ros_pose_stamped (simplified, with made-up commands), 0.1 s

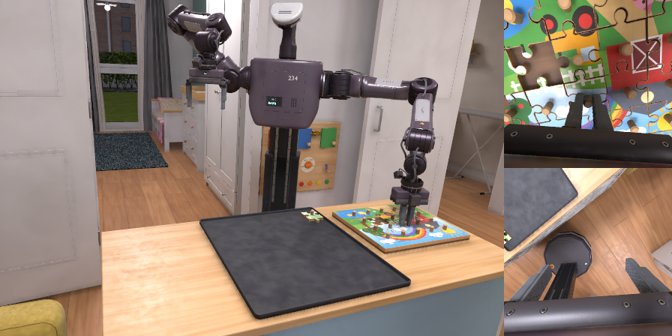R 368 -248 384, 0 0 -100, 0 -100 0, 110. L 395 468 36, 0 0 -100, -23 97 0, 13. Base. Camera 1642 121 547, -95 -14 -28, -16 99 5
right_pose: {position: {x: 0.3675, y: -0.2476, z: 0.3841}, orientation: {x: 1.000, y: 0.000, z: -0.001, w: 0.000}}
right_gripper: {position: 0.1100}
left_pose: {position: {x: 0.3947, y: 0.4679, z: 0.0357}, orientation: {x: 0.117, y: -0.993, z: -0.002, w: 0.002}}
left_gripper: {position: 0.0133}
base: {forward: 0.0000, left: 0.0000, turn_left: 0.000}

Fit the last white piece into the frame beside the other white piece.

right_pose: {position: {x: 0.3676, y: -0.2475, z: 0.3842}, orientation: {x: 1.000, y: 0.000, z: -0.001, w: 0.000}}
left_pose: {position: {x: 0.3945, y: 0.4677, z: 0.0354}, orientation: {x: 0.118, y: -0.993, z: -0.002, w: 0.002}}
left_gripper: {position: 0.0335}
base: {forward: -0.0001, left: 0.0001, turn_left: 0.000}
